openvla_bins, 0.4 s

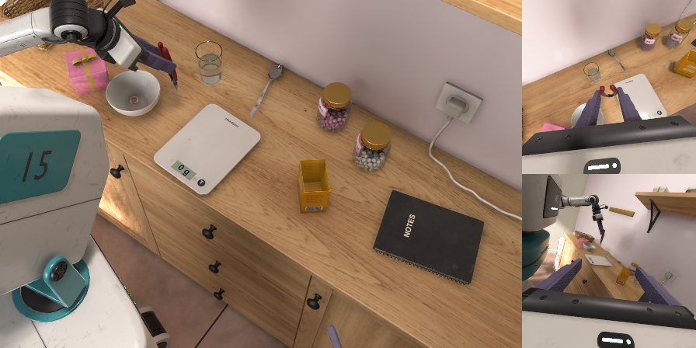R 47 275 852, -27 -79 55, 93 -36 -6, 128. L -210 -243 1164, 46 10 88, 62 68 -40, 40. Camera 1100, 1 -52 -86

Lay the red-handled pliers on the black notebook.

128 128 128 128 128 128 255 199 155 105 136 148 139 74
